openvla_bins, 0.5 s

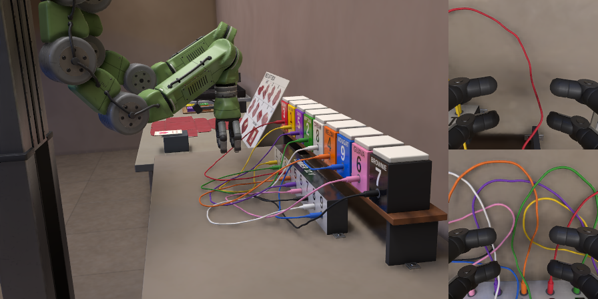R 12 4 1315, 5 97 24, -11 -24 97, 46, tips 18 -31 131, 18 31 131, -18 31 131, -18 -31 131. L 11 -119 1613, 5 97 24, -12 -23 97, 46, tips 18 31 130, 18 -31 131, -18 -31 130, -18 31 131. Base. Camera 447, -5 -97 -24

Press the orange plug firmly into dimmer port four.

188 150 138 128 128 128 38 128 135 128 128 119 128 128 119 128 128 137 128 128 128 128 128 128 128 93 128 128 128 128 128 128 128 128 128 128 128 128 128 128 128
